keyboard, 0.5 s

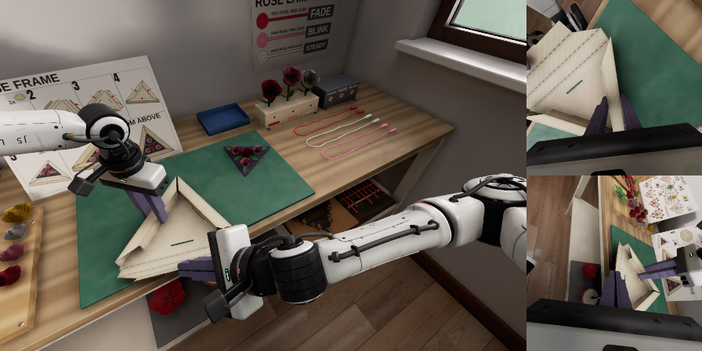R -149 452 189, -74 61 27, -22 -60 77, 2. L -263 479 330, 0 100 0, -97 0 25, 28. Base. Head -6 46. Camera 1273, 0 72 70, 100 0 0

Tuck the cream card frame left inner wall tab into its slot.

R> a4 r16 w18 k18 l5 L> x3
